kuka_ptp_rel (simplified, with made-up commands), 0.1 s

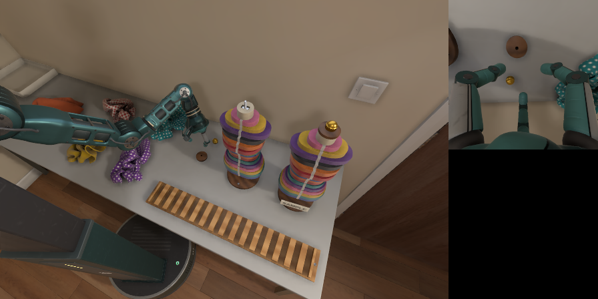R joints 48 33 74 -37 -105 -99, 355 -388 907, 6 5 -100, 77 63 8, 70, tips 0 -43 152, 37 22 152, -38 22 153. Torso joints 732. Base. Camera -260 -562 1692, 57 6 -82, 2 -100 -6

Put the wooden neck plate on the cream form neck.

PTP_REL {A1 0.05, A2 -1.19, A3 -1.57, A4 -0.86, A5 1.82, A6 1.98}
GRIP(70.3)
